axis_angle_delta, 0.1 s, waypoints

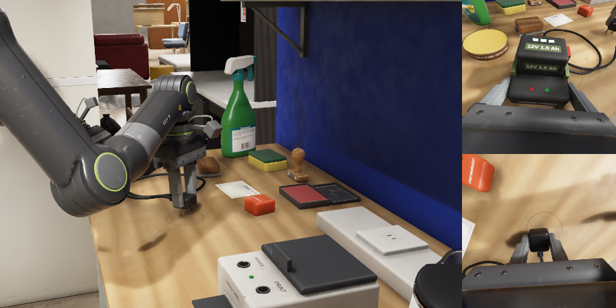R 473 -377 888, -1 -7 -100, -100 7 0, 35. L 650 -85 873, 19 -81 -55, -98 -22 0, 100. Camera -389 -915 1264, 86 43 -27, 45 -89 -1

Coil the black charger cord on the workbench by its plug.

right position: 0.3 1.1 0.8; rotation: -0.23 -0.11 0.97 11.8; gripper: 1.5
left position: 0.0 0.0 0.0; rotation: -0.54 -0.84 -0.04 0.7; gripper: 8.5
